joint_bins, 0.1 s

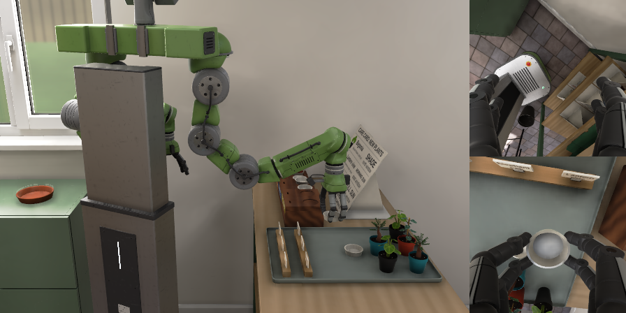R joints 64 -9 43 81 115 153 16, 249 -555 113, -1 -2 -100, 82 57 -2, 42, tips 18 -28 146, 18 30 146, -18 29 146, -18 -28 146. L joints -10 -48 67 92 122 145 -77, 339 149 117, 0 0 -100, 87 -49 0, 126, tips 18 74 147, 18 -74 147, -18 -74 147, -18 74 147. Torso joints 764. Base. Camera -1218 -906 797, 86 41 -31, 43 -90 -1

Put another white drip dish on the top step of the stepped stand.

116 127 130 129 123 133 135 56 128 128 128 128 128 128 128 128 128 128 128 128 128 128 128 128 128 128 128 255 128 128 128 128 128 128 128 128 128 128 128 128 128 128 128 128
